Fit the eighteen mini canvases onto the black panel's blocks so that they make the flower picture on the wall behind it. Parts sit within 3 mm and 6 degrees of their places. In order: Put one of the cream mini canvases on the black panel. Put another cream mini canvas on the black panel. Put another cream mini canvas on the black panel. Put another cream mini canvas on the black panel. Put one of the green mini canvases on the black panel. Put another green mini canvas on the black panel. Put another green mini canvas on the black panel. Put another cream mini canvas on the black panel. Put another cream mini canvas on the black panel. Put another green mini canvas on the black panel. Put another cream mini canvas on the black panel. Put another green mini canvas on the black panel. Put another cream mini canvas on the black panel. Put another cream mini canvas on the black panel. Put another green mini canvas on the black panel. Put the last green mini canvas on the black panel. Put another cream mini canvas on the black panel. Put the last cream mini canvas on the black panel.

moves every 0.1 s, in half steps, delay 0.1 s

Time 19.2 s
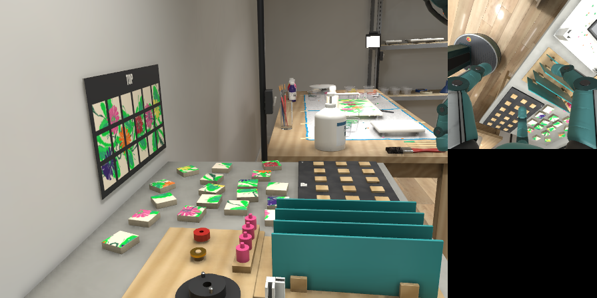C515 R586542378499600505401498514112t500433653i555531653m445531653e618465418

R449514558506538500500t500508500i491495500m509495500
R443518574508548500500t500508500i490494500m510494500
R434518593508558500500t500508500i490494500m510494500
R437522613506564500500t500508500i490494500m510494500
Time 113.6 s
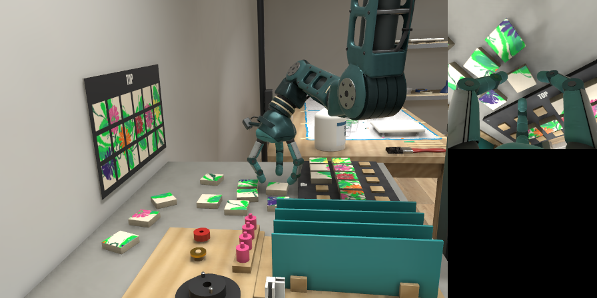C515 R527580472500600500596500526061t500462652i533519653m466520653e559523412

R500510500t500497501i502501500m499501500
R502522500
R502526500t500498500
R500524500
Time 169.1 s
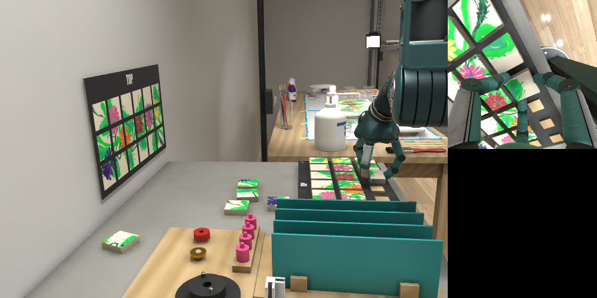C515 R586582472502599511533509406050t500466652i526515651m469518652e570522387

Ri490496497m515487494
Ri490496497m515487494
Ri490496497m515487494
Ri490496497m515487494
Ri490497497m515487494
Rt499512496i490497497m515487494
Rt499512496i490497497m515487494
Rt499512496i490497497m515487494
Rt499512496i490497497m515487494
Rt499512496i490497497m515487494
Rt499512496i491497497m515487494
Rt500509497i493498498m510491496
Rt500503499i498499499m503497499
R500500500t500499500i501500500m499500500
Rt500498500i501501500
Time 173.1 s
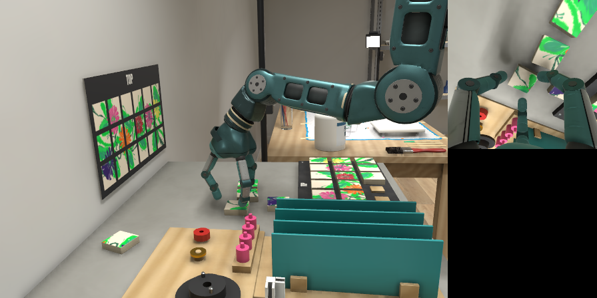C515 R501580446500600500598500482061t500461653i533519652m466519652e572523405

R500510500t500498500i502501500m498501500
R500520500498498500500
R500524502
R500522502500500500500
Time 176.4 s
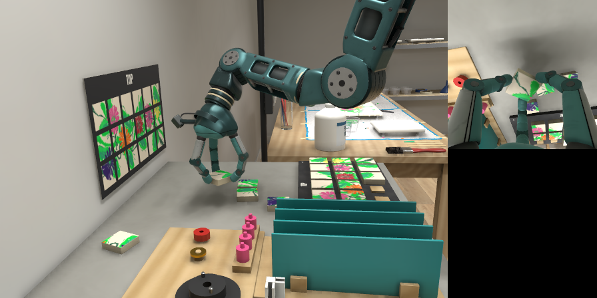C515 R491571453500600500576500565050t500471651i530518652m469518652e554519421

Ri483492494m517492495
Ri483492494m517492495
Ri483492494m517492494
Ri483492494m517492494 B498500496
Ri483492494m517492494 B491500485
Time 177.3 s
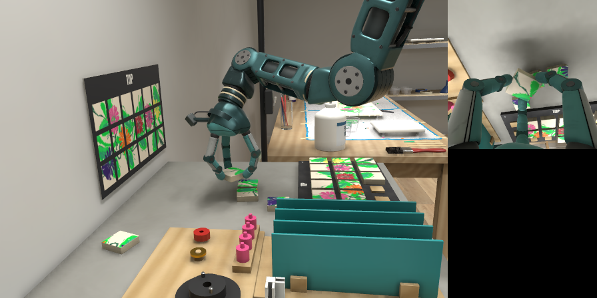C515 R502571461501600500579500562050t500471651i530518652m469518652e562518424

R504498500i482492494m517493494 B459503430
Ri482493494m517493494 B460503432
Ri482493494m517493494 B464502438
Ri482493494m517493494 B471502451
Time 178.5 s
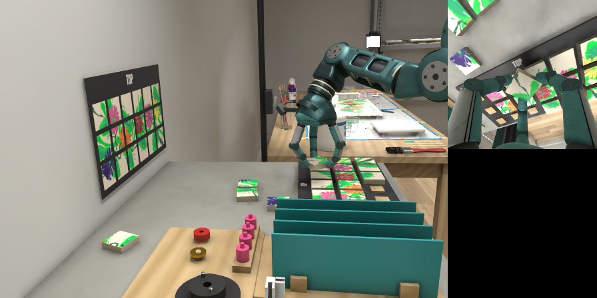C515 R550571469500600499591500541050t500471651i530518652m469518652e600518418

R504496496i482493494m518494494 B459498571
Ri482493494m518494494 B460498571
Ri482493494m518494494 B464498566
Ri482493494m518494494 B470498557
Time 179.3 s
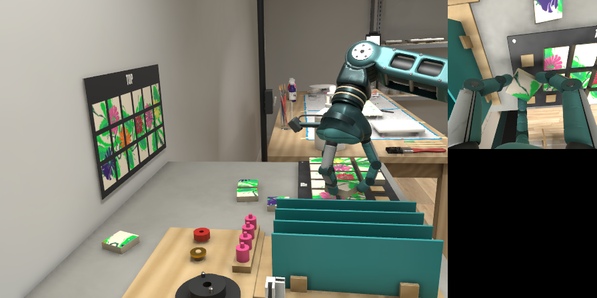C515 R553570427500600500573500569050t500471651i530518652m469518652e615518396

Ri481494493m518494494
R498502502i481494494m518494494
Ri482494494m518494494
Ri482494494m518494494
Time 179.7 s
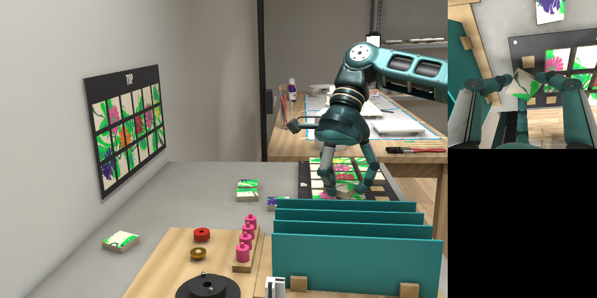C515 R552571428500600500573500569050t500471651i530517652m469518652e615518396

Ri481494494m518494494
Ri481494494m519494494
Ri481494494m519494494
Ri482494494m518494494
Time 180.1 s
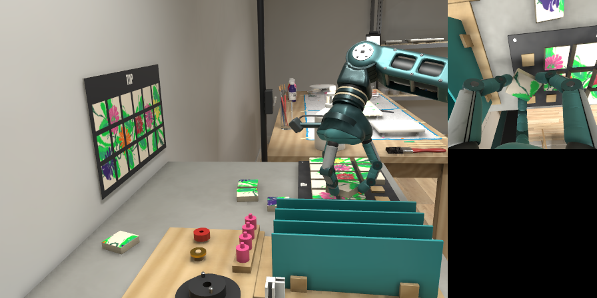C515 R553571427500600500573500569050t500471651i530517652m469518652e615518396

R500500500500498500500i482494494m518494494
R498500502500490500500i481494494m519494494
R492502506500478500500i481494494m519494494
R483508511500458500500i481494494m519494494
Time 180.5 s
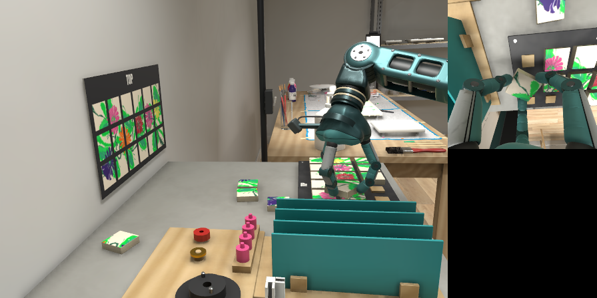C515 R553571428500600500571500571050t500471651i530517652m469518652e615518397

R477516517500444500500i482494494m518494494
R475522519500438500500i482494494m518494494
R477522515500442500500i481494494m519494494
R484516509500458500500i481494494m519494494
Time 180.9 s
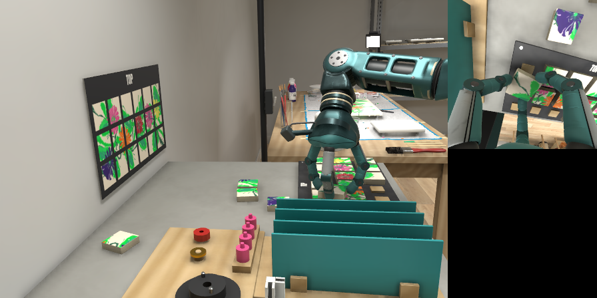C515 R549574431500600500540500592050t500471651i530517652m469518652e606513404

R492510506500476500500t500505499i481494494m519494494
R498506502500490500500i481494494m519495494
Ri482495494m518495494
Rt500506498i482495494m518495494
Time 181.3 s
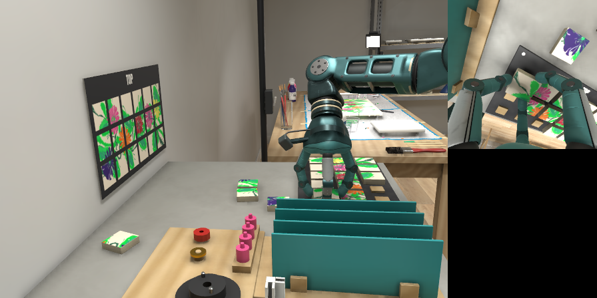C515 R546577432500600500519500598050t500471651i530517652m469518652e600508408

R500500500502500500500i481494494m519495494
Ri481494494m519494494
R500500500500500500500i481494494m519494494
Ri481495494m519495494
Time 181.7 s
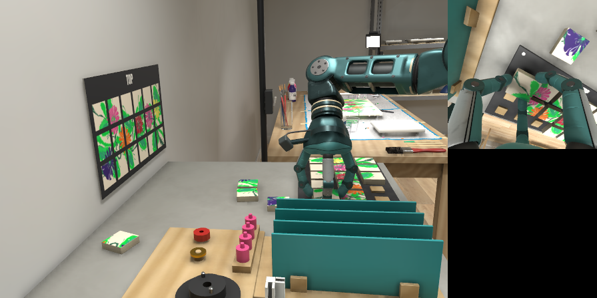C515 R547577432500600500519500598050t500471651i530517652m469518652e600508408

Ri481495494m519495494
R500504500i481495494m519495494
R500514500i481495494m519495494
R500520500500500498500i481495494m519495494
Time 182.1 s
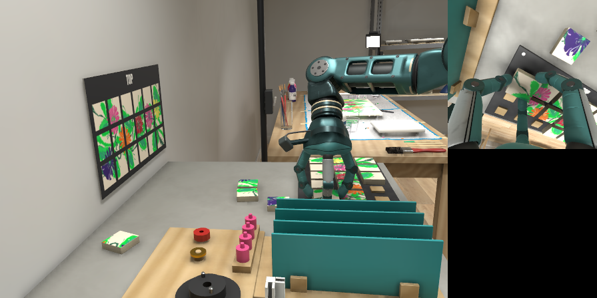C515 R547578432500600500519500598050t500471651i530517652m469518652e600508408

R500522500i481495494m519495494
R498520502t500505498i481495494m519495494
R498516502i481495494m519495494
R500510500i481495494m519495494
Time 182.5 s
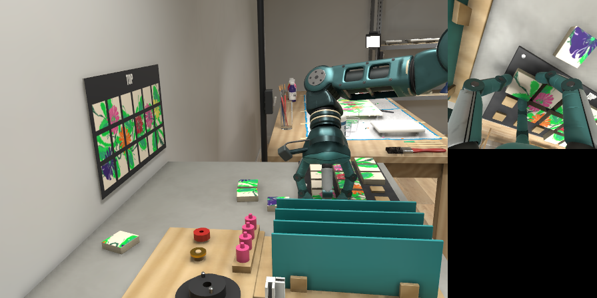C515 R546582433501600500519500598050t500471651i530517652m469518652e598507409

R502508500i481495494m519495494
Ri481495494m519495494
Ri481495494m519495494
Ri481495494m518495494
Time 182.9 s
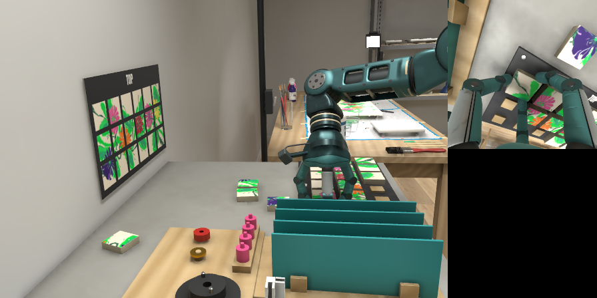C515 R546583432501600500519500598050t500471651i530517652m469518652e598506410

Ri481495494m519495494
Ri481495494m519495494
Rt500503499i487497496m512497496
Rt500501500i497499500m503499500
Rt500499500i501500500m499500500
R500498500t500499500i501501500m499501500
R500494500t500498500i501501500m499501500
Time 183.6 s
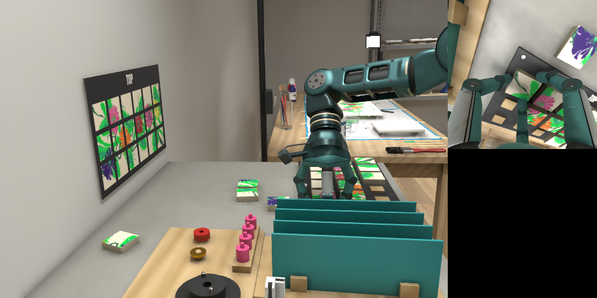C515 R546583432501600500519500598053t500470651i532518652m468519652e598506410

R498486500t500497500i502501500m498501500
R502474504500502498500t500493500i504502500m496502500
R511460515500506498500t500493501
R525452531500514500500t500494501i502501500m498501500
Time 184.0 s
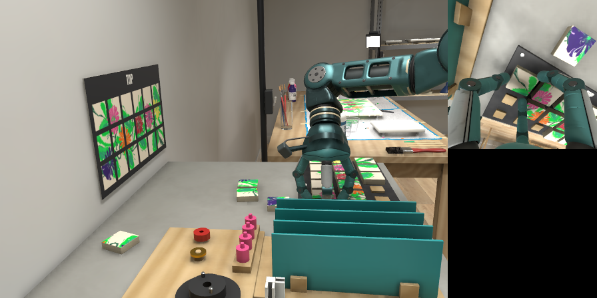C515 R547579433502600500520499598061t500464651i534520652m465520652e598507409

R544460556500526502500m501500500
R559472575500534500500
R562484583500538500500t500499500
R559494577500534500500
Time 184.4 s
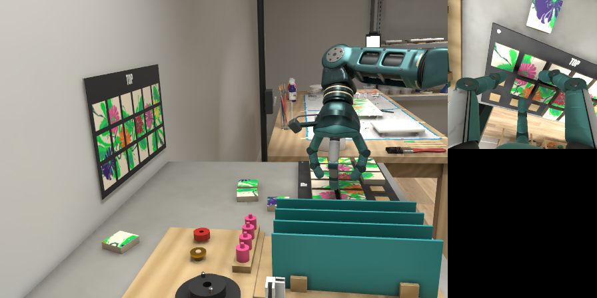C515 R557571446501600500539500592065t500460652i536521652m465520652e605509412

R542498556500526500500
R523498533502516500500
R509500514
hold
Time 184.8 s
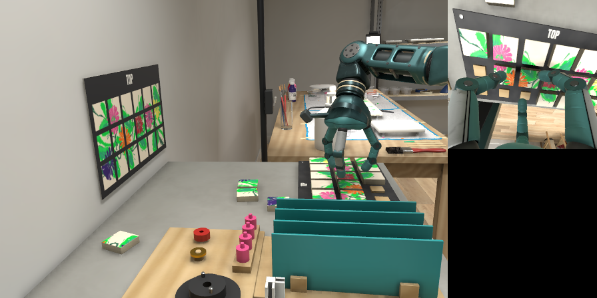C515 R565571456500600500554500584065t500460652i536521652m465520652e610509416

hold
hold
B505500506
B517500520
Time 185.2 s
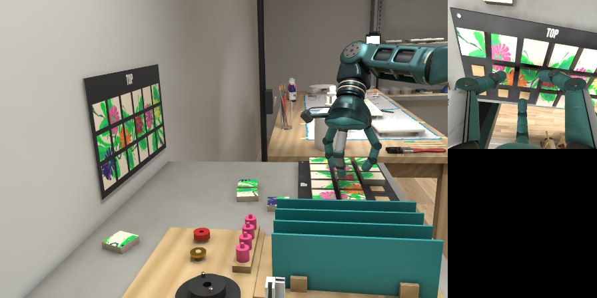C515 R565571456501600500554499584065t500460652i536521652m465520652e611509416

R496500498 B533501541
B546503562
R484506497 B554504573
B557505575
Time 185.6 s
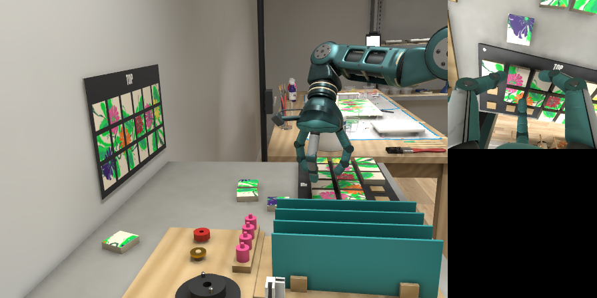C515 R542571448500600500545500589065t500460652i536521652m465520652e595509414

B556505573
B548505563
B537504548
B522503528
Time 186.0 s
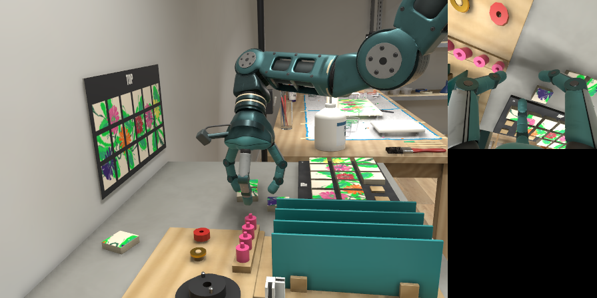C515 R506571427501600501527499596065t500460652i536521652m465520652e565509404

B511502506
R508496506 B512502485
B525502466
B540500450
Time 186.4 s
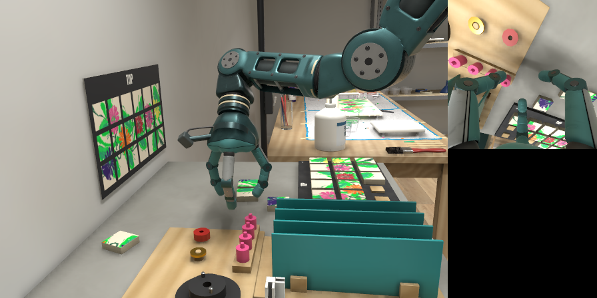C515 R501570426500600501526499597065t500460652i536521652m465520652e557509401

R488508499 B551499435
B556498430
R492504502 B556498430
B551498435
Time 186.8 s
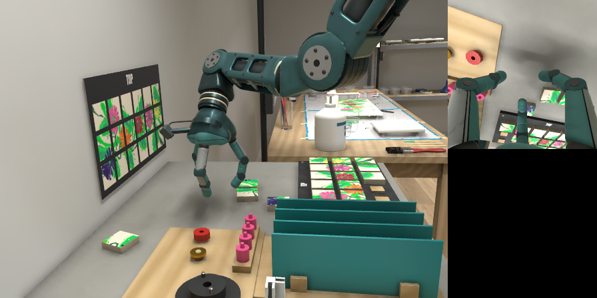C515 R488571443501600501542499591065t500460652i536521652m465520652e542509409

B542499445
B529500460
B514500477
R502498496500500500500
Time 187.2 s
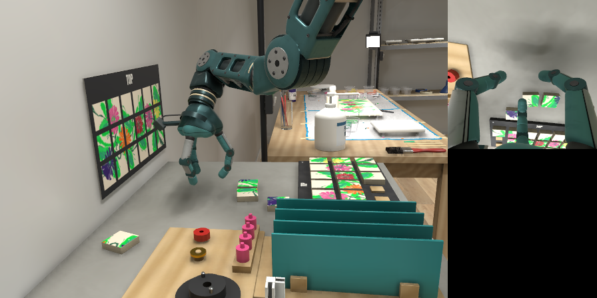C515 R483571459501600500554499584065t500460652i536521652m465520652e530509418

hold
R504496496
hold
hold
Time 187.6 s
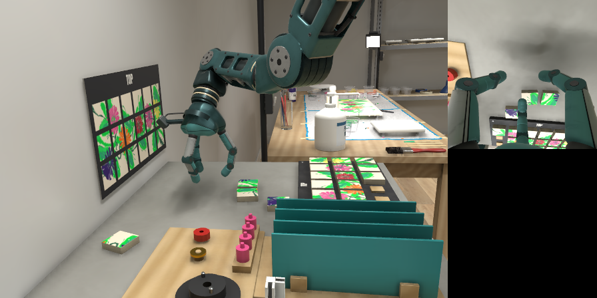C515 R485571459501600500555500583065t500460652i536521652m465520652e530509419

hold
hold
hold
hold
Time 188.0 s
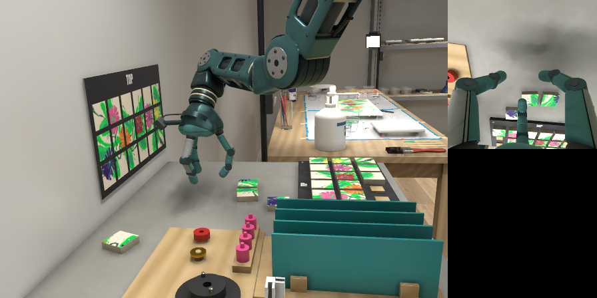C515 R484571459501600500555499584065t500460652i536521652m465520652e530509419

R510500506500506500500
R517502515500512500500
R533504529500524500500
R550506544500534500500
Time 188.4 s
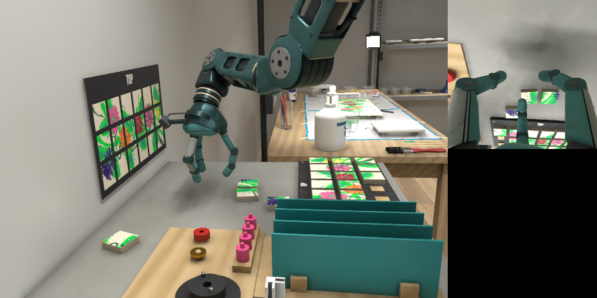C515 R487571461501600500560499580065t500460652i536521652m465520652e531509419

R570514557500546502500
R579524564500552502500
R573530559500548500500
R560530551502540500500
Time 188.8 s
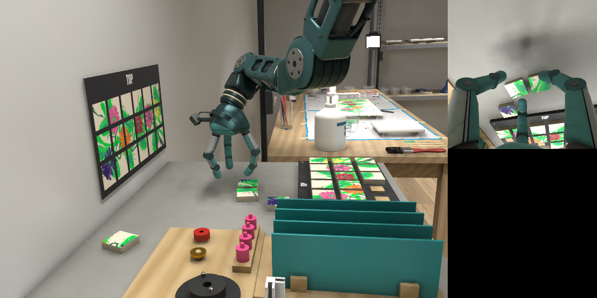C515 R501575473500600499583501555065t500460652i536521652m465520652e539510422

R540524536502528500500
R523518521500518498500
R510510508
R504504502502502500500
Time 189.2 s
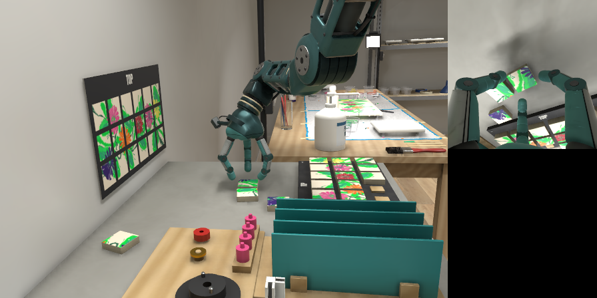C515 R509580480500600499592500539065t500460652i536521652m465520652e543509425

R500500500
hold
hold
hold
R498510498
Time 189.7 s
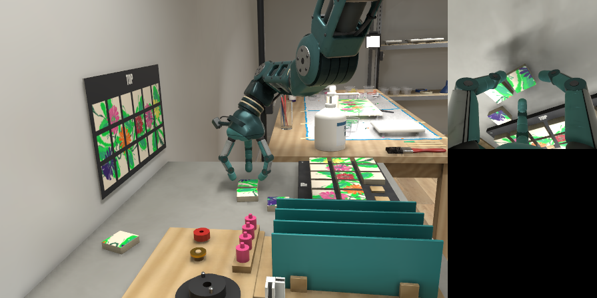C515 R509580480500600500592500539065t500460652i536521652m465520652e543509425

R498520498
R500524500
R500524500
R500518500
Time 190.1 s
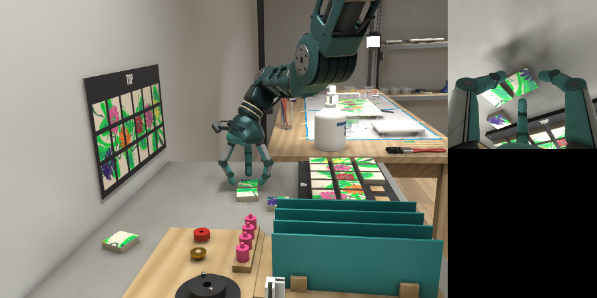C515 R509583480500600500592500539065t500460652i536521652m465520652e543509425

R500512500
hold
hold
hold
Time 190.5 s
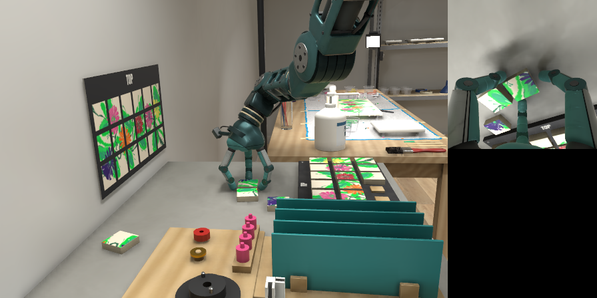C515 R509586480500600500592500539065t500460652i536521652m465520652e543508426

R500500500t500504500i496498500m504498500
hold
Rt500504500i496498500m504498500
Rt500504500i496498500m504498500
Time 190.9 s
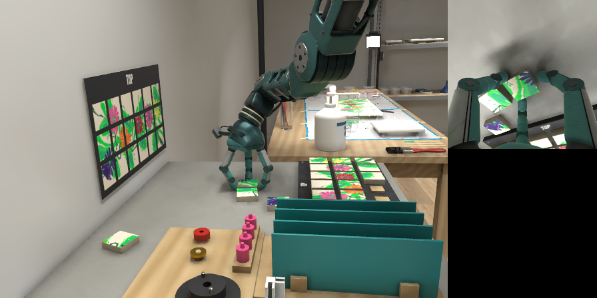C515 R509586480500600500592500539059t500463652i533519652m467519652e543508426

Rt500499500i496498500m499500500
Rt500503499i497498499m504498499
Rt500508498i491495497m511494497
Rt500514496i486492494m517490494
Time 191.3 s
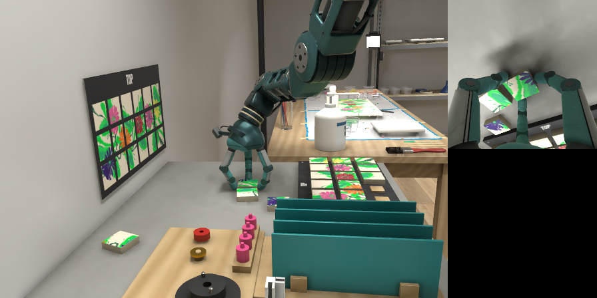C515 R509586480500600500592500539055t500463652i529516652m468518652e543508426

R500494500m517490494
R500484500t500513496i490494496
R504470494498506500500i491495497
R515456485498514500500
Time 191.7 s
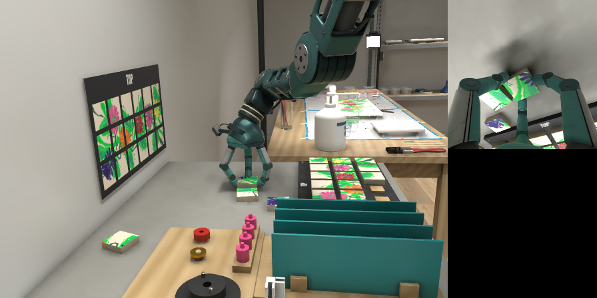C515 R509584480500600500592500538050t500465652i525514650m469518652e543508426

R535454468500530500500
R558462447500550500500
R579474427500568498500
R592484412500580498500
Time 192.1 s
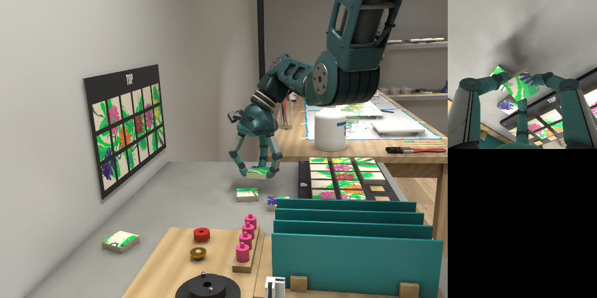C515 R518575472500600500599500511050t500465652i525514650m469518652e548516412

R598492406500586500500
R600496404500590500500
R600500406498590498500
R602504408498590498500m516489494
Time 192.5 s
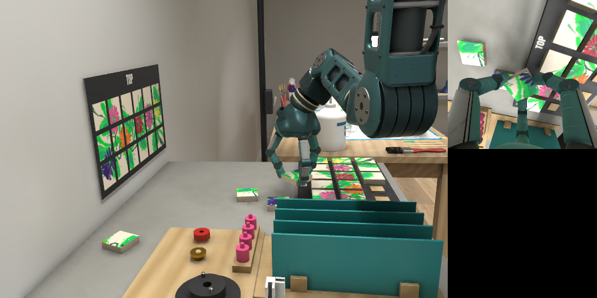C515 R539573452499600500587501451050t500465652i525514650m469518652e556523382

R598508416500584498500m515489494
R589514426500576498500m515489494
R569516441500560498500m515489494
R544512454500540498500m515489494
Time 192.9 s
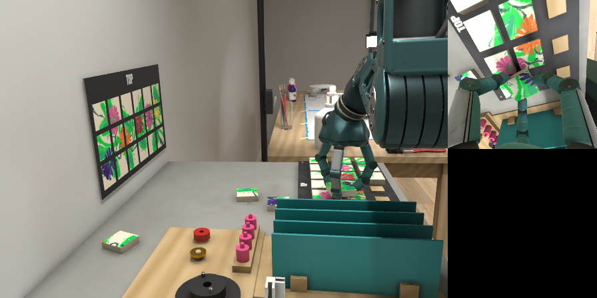C515 R558575435499600500545501411050t500465652i525514650m469518652e551520357

R523510471498522496500m515489494
R511506488m515489494
R504504498m515489494
Rm515489494
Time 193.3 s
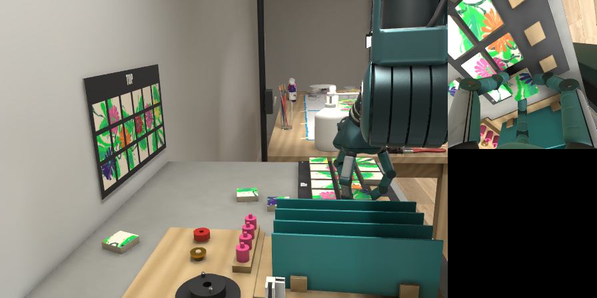C515 R562577430500600500532500405050t500465652i525514650m469518652e546518351

Ri492495497m515489494
Rm515488494
Rm515488494
R500506500504500500500m515488494
R500514498510500500500m515488494
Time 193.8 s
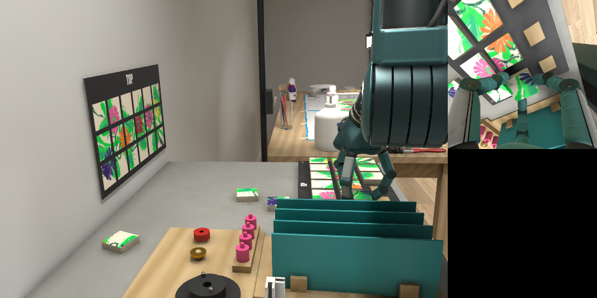C515 R562577430500600500533500405050t500465652i525514650m470518652e546518351

R500520496514500501500m515488494
R500520496512500501500m514488494
R502518498510500500500m514488494
R500514498m514488494
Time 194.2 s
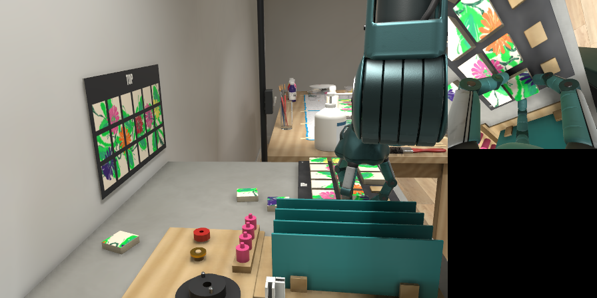C515 R562581429500600508533508406050t500465652i525514650m469518652e543516348

R500510500m514488494
R500506502m514487494
Rm514487494
Rm514487494
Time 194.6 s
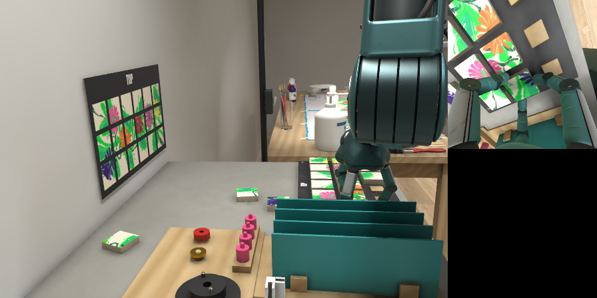C515 R562583429500600510533509406050t500465652i525514650m469518652e542516348

Rm514487494
Rm514487494
Ri492495498m514487494
R500502500t500506499i496497499m507493498
Rt500499500i499500500m501500500
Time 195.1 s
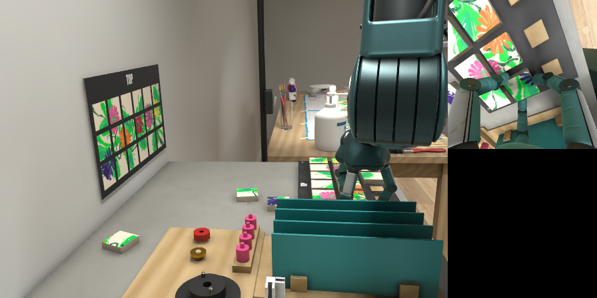C515 R562583429500600510533509406050t500465652i525515651m469518652e542516348

Ri501500500m499500500
R500500500t500498500i501501500m499501500
R500498500t500497500i502501500m499501500
hold
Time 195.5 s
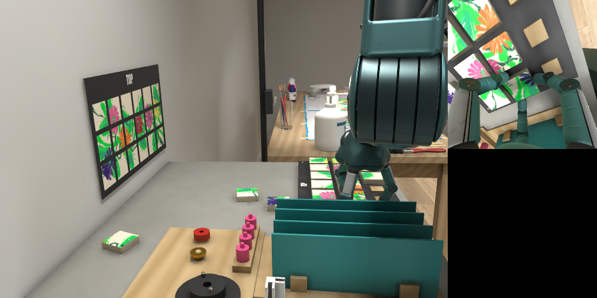C515 R562583429500600510533509406054t500464652i527515651m467519652e541516348

R500494502
R500486502
R496476508498494500500t500498500
R487466515498486498500i502501500
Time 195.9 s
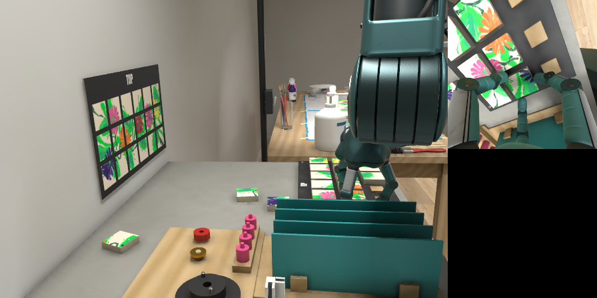C515 R562580429500600510533509406056t500462652i528516651m467519652e541516347

R470464535498470496500t500500501i504503501
R446472556498450496500i505503501
R423482559496430496500
R404492546494416496500i503502501
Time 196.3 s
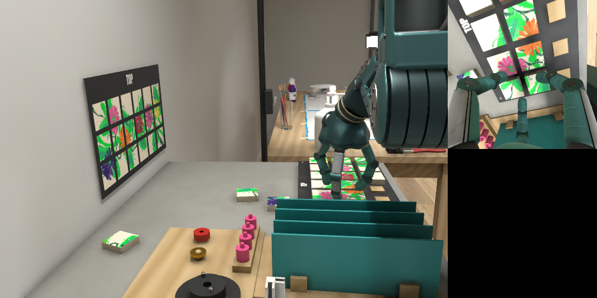C515 R554574438501600508558506419060t500461652i532518652m467519652e549519352

R394498541494408496500m499500500
R394500549494406496500t500499500
R395504559494406498500
R395508565494406500500
